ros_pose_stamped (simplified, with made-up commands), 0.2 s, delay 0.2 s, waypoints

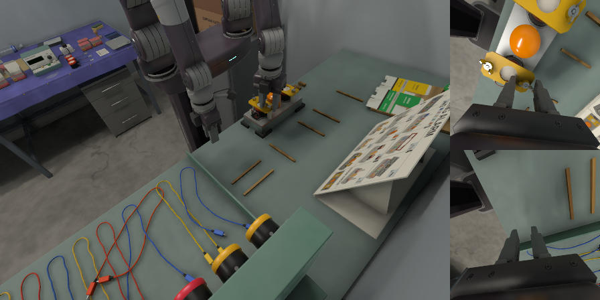R 341 -203 100, 0 0 -100, 99 -14 0, 27. L 384 26 112, -1 0 -100, 95 31 -1, 37. Base. Camera 807 -448 618, -56 34 -75, 64 76 -13
right_pose: {position: {x: 0.3406, y: -0.2029, z: 0.1005}, orientation: {x: -0.756, y: -0.655, z: 0.000, w: 0.002}}
right_gripper: {position: 0.0265}
left_pose: {position: {x: 0.3840, y: 0.0263, z: 0.1119}, orientation: {x: -0.588, y: -0.809, z: 0.002, w: 0.004}}
left_gripper: {position: 0.0374}
base: {forward: 0.0000, left: 0.0000, turn_left: 0.000}

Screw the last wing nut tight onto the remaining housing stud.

right_pose: {position: {x: 0.3405, y: -0.2030, z: 0.1005}, orientation: {x: -0.756, y: -0.655, z: 0.000, w: 0.002}}
left_pose: {position: {x: 0.3837, y: 0.0265, z: 0.1122}, orientation: {x: -0.383, y: -0.924, z: 0.003, w: 0.004}}
base: {forward: 0.0000, left: -0.0002, turn_left: 0.000}
